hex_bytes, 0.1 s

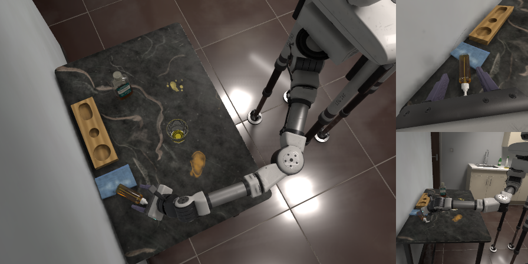R -185 1269 211, -75 60 27, 33 -1 94, 65. Base. Camera 2102, 2 94 34, 100 -2 0

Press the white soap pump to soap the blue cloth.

8347FD84A79A7F384F68F800800800
